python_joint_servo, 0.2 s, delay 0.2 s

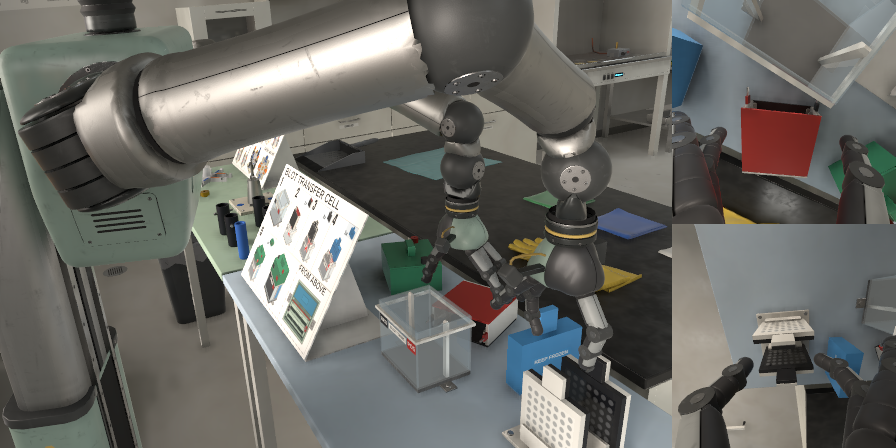R joints 110 28 -125 90 -64 17 45, 584 -197 199, 0 1 -100, -28 96 1, 69, tips 0 -45 145, 23 103 129, 0 42 146, -23 103 129. L joints 90 25 -110 84 -70 2 103, 569 143 108, 0 -1 -100, -68 73 0, 126, tips 0 75 145, 23 -101 130, 0 -74 147, -23 -102 129. Torso joints 811. Base. Camera 232 -805 643, 10 92 -37, 99 -14 -7
right.servo_j([1.912, 0.484, -2.186, 1.568, -1.114, 0.301, 0.782])
right.gripper.move(0.069)
right.move_thumb(0.000, -0.045, 0.145)
right.move_index(0.023, 0.103, 0.129)
right.move_middle(0.000, 0.042, 0.146)
right.move_ring(-0.023, 0.103, 0.129)
left.servo_j([1.574, 0.429, -1.922, 1.463, -1.214, 0.043, 1.791])
left.gripper.move(0.126)
left.move_thumb(0.000, 0.075, 0.145)
left.move_index(0.023, -0.101, 0.130)
left.move_middle(0.000, -0.074, 0.147)
left.move_ring(-0.023, -0.102, 0.129)
torso.move(0.811)
base.move(0.000, 0.000, 0.000)

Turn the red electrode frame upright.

right.servo_j([1.912, 0.484, -2.186, 1.566, -1.114, 0.302, 0.781])
right.gripper.move(0.070)
right.move_middle(0.000, 0.043, 0.146)
left.servo_j([1.555, 0.419, -1.928, 1.444, -1.200, 0.034, 1.781])
left.move_index(0.023, -0.103, 0.129)
